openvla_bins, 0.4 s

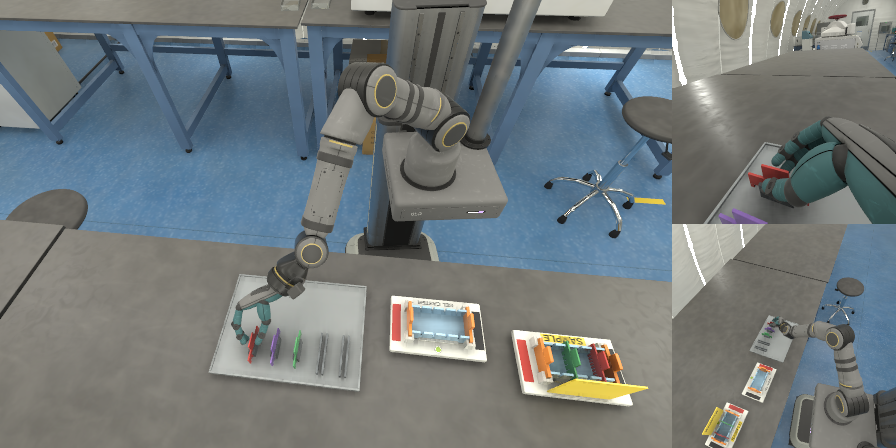R -167 227 677, -7 99 9, -99 -7 8, 15, tips 13 26 105, 18 53 105, 4 53 105. Camera 1576, -2 -59 -81

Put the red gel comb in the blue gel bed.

128 128 128 128 128 128 21 128 133 128 129 126 128 128 125 127
